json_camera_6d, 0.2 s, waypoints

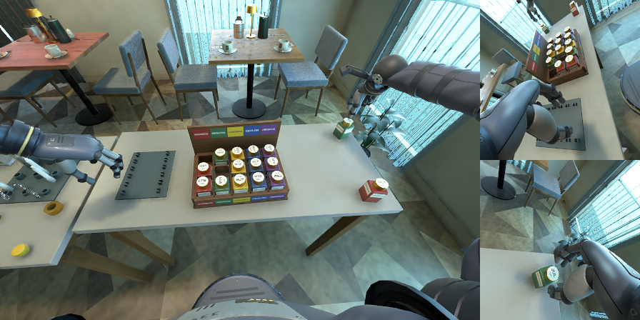R 424 -187 684, 0 64 77, 45 -69 57, 42, tips 15 18 124, 24 76 126, 7 76 126, -10 40 66, -21 39 60. L -346 40 455, 0 63 77, -90 34 -28, 42, tips 15 -18 125, 24 -75 125, 7 -76 126, -10 -40 66, -21 -39 60. Base. Head -5 51. Camera 552, 0 -63 -78
{"right": {"position": [0.424, -0.187, 0.684], "rotation": [-0.893, -0.349, 0.285, 0.451, -0.687, 0.570], "gripper": 0.042, "thumb": [0.015, 0.018, 0.124], "index": [0.024, 0.076, 0.126], "middle": [0.007, 0.076, 0.126], "ring": [-0.010, 0.040, 0.066], "little": [-0.021, 0.039, 0.060]}, "left": {"position": [-0.346, 0.040, 0.455], "rotation": [0.440, 0.695, -0.569, -0.898, 0.342, -0.276], "gripper": 0.042, "thumb": [0.015, -0.018, 0.125], "index": [0.024, -0.075, 0.125], "middle": [0.007, -0.076, 0.126], "ring": [-0.010, -0.040, 0.066], "little": [-0.021, -0.039, 0.060]}, "base": [0.000, 0.000, 0.000], "head": [-0.086, 0.887]}

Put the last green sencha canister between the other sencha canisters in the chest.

{"right": {"position": [0.441, -0.183, 0.705], "rotation": [-0.899, -0.342, 0.275, 0.439, -0.696, 0.568], "gripper": 0.042, "thumb": [0.015, 0.018, 0.124], "index": [0.024, 0.075, 0.126], "middle": [0.007, 0.075, 0.126], "ring": [-0.010, 0.040, 0.066], "little": [-0.021, 0.039, 0.059]}, "left": {"position": [-0.346, 0.040, 0.455], "rotation": [0.439, 0.694, -0.570, -0.898, 0.342, -0.276], "gripper": 0.042, "thumb": [0.015, -0.018, 0.125], "index": [0.024, -0.074, 0.125], "middle": [0.007, -0.076, 0.126], "ring": [-0.010, -0.040, 0.066], "little": [-0.021, -0.039, 0.060]}, "base": [0.000, 0.000, 0.000], "head": [-0.084, 0.885]}
